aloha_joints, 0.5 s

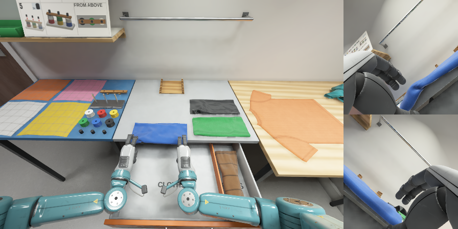R joints 38 20 -86 97 -64 -81 101, 502 -41 771, 81 -1 -58, 58 -1 81, 50, tips 15 14 125, 21 79 126, 4 80 125. L joints 42 42 -91 107 -63 -78 113, 504 164 771, 81 -1 -58, -58 1 -81, 50, tips 15 -14 124, 21 -79 126, 4 -80 125. Torso joints 236. Base. Head 0 45. Camera 179 0 1292, 71 0 -71, 0 -100 0
[0.732, 0.732, -1.581, 1.861, -1.105, -1.360, 1.965, 0.52, 0.015, -0.014, 0.124, 0.021, -0.079, 0.126, 0.004, -0.080, 0.125, 0.668, 0.353, -1.507, 1.686, -1.116, -1.418, 1.759, 0.52, 0.015, 0.014, 0.125, 0.021, 0.079, 0.126, 0.004, 0.080, 0.125, 0.236, 0.000, 0.000, 0.000, 0.001, 0.785]

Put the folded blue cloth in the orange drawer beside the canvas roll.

[0.738, 0.710, -1.572, 1.804, -1.109, -1.335, 1.996, 0.53, 0.016, -0.014, 0.124, 0.021, -0.080, 0.126, 0.004, -0.080, 0.125, 0.677, 0.338, -1.500, 1.627, -1.120, -1.392, 1.794, 0.52, 0.015, 0.014, 0.125, 0.021, 0.079, 0.126, 0.004, 0.080, 0.125, 0.236, 0.000, 0.000, 0.000, 0.003, 0.784]
